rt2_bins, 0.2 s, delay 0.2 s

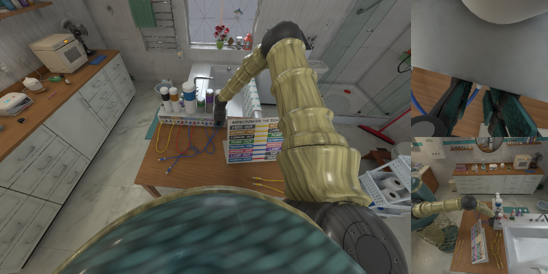R 794 -347 853, -4 1 -100, -38 -92 1, 23. Base. Head -18 52. Camera 122 -24 1660, 59 -19 -79, -31 -95 0

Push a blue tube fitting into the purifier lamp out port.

0 126 130 145 128 128 128 204 128 128 128 128 128
